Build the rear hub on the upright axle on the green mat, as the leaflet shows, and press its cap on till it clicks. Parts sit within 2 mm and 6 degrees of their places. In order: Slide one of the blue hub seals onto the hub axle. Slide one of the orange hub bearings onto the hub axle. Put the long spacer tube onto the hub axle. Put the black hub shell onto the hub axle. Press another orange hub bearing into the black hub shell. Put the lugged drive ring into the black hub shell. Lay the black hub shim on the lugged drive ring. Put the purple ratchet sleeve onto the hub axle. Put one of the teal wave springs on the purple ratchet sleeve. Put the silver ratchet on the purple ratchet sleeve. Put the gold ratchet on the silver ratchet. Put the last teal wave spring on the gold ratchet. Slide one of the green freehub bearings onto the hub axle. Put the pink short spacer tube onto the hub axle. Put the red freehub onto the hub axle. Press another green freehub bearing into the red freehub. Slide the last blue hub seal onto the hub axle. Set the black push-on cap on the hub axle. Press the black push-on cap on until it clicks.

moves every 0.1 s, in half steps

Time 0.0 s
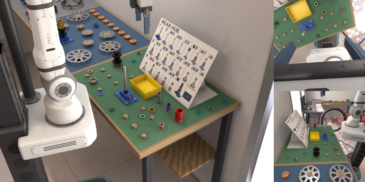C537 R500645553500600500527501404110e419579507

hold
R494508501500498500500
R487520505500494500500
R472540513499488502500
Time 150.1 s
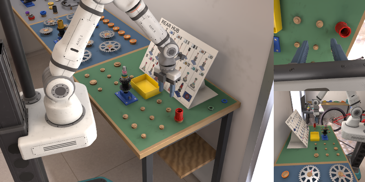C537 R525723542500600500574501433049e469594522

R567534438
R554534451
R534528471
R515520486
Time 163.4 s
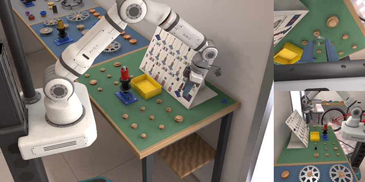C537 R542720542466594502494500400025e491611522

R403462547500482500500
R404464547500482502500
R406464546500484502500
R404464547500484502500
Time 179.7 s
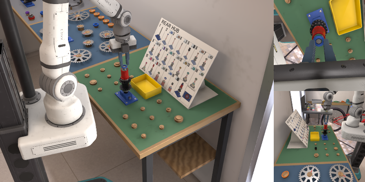C537 R478703572500600500595500530018e432581521

R500526500
R500528500
R500526500
R500528500
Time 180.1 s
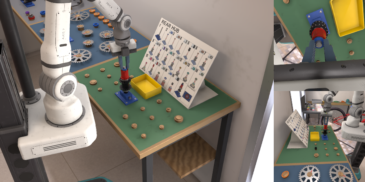C537 R478708572500600500595499530018e434581524

R500526500
hold
hold
R500508500
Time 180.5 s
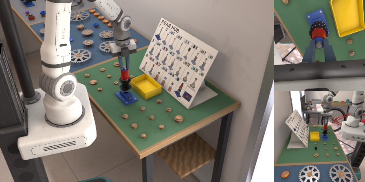C537 R478708572501600501595499530018e435581525

R500496502499500502517
R500484508
R499476521500502500500
R496494542501506498500
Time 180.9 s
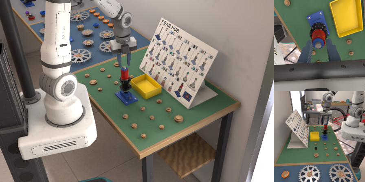C537 R478705575500600500596500529034e434581524

R495522563500508500500
R495544580500510500500
R494550590500512500500
R490552591502512500500
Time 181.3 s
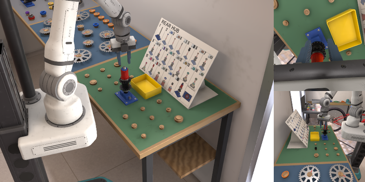C537 R476714592500600499598500522035e440586537

R492552593502512500500
R494552592502512500500
R492552593500512500500
R492552593500512500500
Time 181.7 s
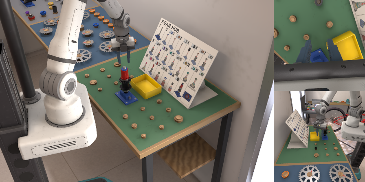C537 R474725611500600499599500513035e445595554

R492552591502512500500
R494554582502512500500
R495554569502510500500
R495546547502506501500
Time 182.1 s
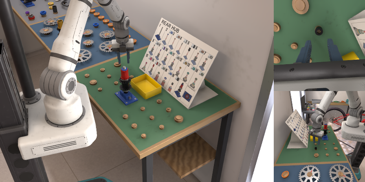C537 R473735626500600499600500506035e448606569

R498532523502504501500
R500516506
hold
R500500500
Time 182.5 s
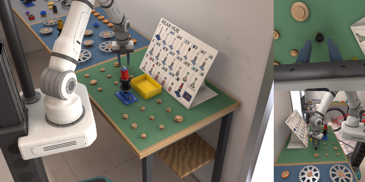C537 R473739629500600500600500504035e449610573

hold
R500500500
R500508500
R500518500
R500526502
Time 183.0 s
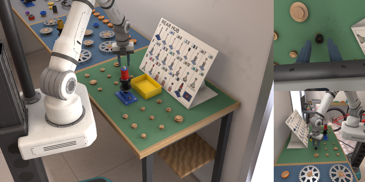C537 R473741629500600500600500504035e449610574

R500530502
R500528502
R500522500
R500510500
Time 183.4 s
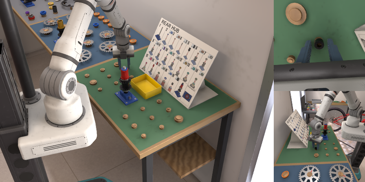C537 R473747629500600500600500504035e451614577

hold
R500500500
R500500500500500500479
hold
hold
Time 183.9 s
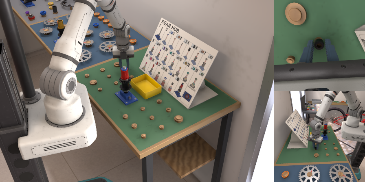C537 R473747629500600500600500504025e451614577

hold
hold
hold
R500492500500500500493
R500478498500500500504
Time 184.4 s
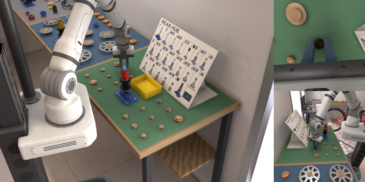C537 R473746629500600500600500504020e451614577

R500456485500506500500
R502436460500518500500
R505426437500528500500
R507422420498534500500
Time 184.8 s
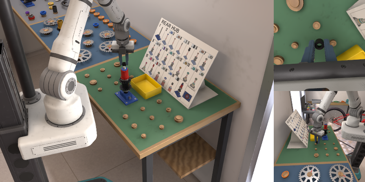C537 R474733620500600501600500490020e448604567

R508422416498536500500
R507424414498538500500
R505424412498538500500
R507424412498538500500
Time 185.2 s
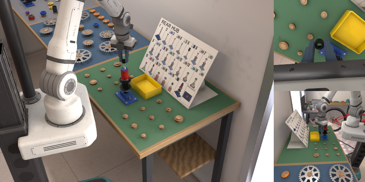C537 R475717602499600500593501464020e444592549

R507424412500538498500
R506426410500538498500
R506438408498536500500
R507456405498532500500
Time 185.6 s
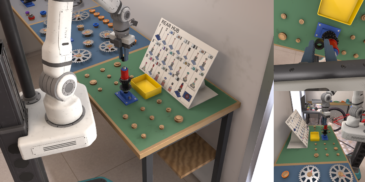C537 R477703583500600501581500441020e436583529

R508478416498526500500
R505494439498516500500
R504502466498508500500
hold
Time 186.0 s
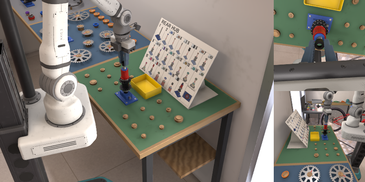C537 R478702572500600500574500433020e431580521

R500500498
hold
R500500500
R502504500
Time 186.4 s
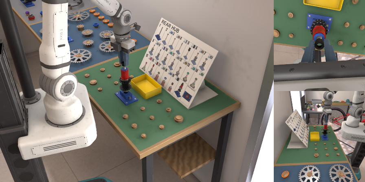C537 R478702572500600500574500433020e431580521

R500512500
R500518502
R500520502
R500516500500500500510
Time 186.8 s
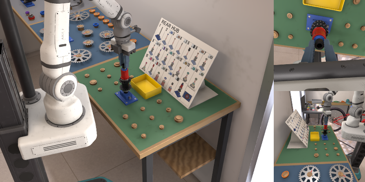C537 R478705572500600500574500433020e433581523

R500508498502500500508
hold
R498500500500500500500
R500494502
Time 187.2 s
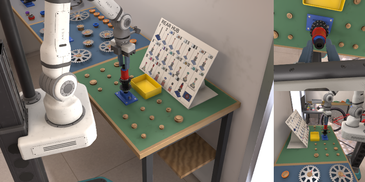C537 R477706572500600500574500433028e433581523

R500480500
R500476498
R498486499
R500496500
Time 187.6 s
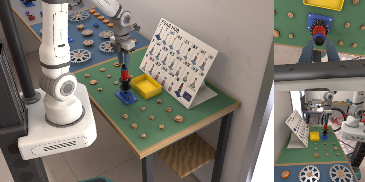C537 R477703572500600500574500433028e432581521

hold
R500500500500500500485
R500500500
hold
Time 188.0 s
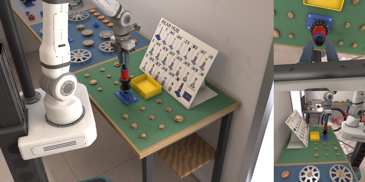C537 R477703572500600500574500433026e432581521

hold
hold
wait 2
R500506500
R500512500
